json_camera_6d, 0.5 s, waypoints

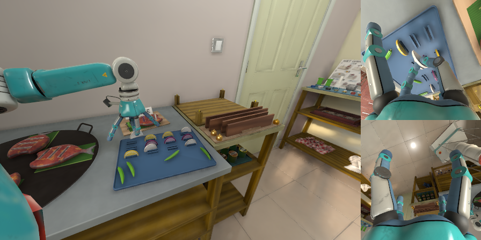R 435 -6 -185, 0 89 45, -77 -29 57, 126, tips 0 -73 123, 72 0 123, 0 72 123, -72 0 123. L -161 43 485, 0 89 46, -56 -38 73, 0, tips 0 7 122, 87 0 116, 0 -6 123, -86 0 117. Base. Head 40 27. Camera 334, 0 -89 -45
{"right": {"position": [0.435, -0.006, -0.185], "rotation": [-0.643, 0.346, -0.683, -0.766, -0.292, 0.572], "gripper": 0.126, "thumb": [0.000, -0.073, 0.123], "index": [0.072, 0.000, 0.123], "middle": [0.000, 0.072, 0.123], "ring": [-0.072, 0.000, 0.123]}, "left": {"position": [-0.161, 0.043, 0.485], "rotation": [-0.825, 0.256, -0.503, -0.565, -0.378, 0.733], "gripper": 0.000, "thumb": [0.000, 0.007, 0.122], "index": [0.087, 0.000, 0.116], "middle": [0.000, -0.006, 0.123], "ring": [-0.086, 0.000, 0.117]}, "base": [0.000, 0.000, 0.000], "head": [0.698, 0.471]}

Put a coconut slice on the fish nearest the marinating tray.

{"right": {"position": [0.435, -0.005, -0.185], "rotation": [-0.643, 0.347, -0.683, -0.766, -0.292, 0.572], "gripper": 0.126, "thumb": [0.000, -0.073, 0.123], "index": [0.072, 0.000, 0.123], "middle": [0.000, 0.072, 0.123], "ring": [-0.072, 0.000, 0.123]}, "left": {"position": [-0.303, 0.047, 0.478], "rotation": [-0.590, 0.370, -0.718, -0.807, -0.269, 0.526], "gripper": 0.000, "thumb": [0.000, 0.000, 0.118], "index": [0.077, 0.000, 0.121], "middle": [0.000, 0.004, 0.116], "ring": [-0.079, 0.000, 0.120]}, "base": [0.000, 0.000, 0.000], "head": [0.698, 0.471]}
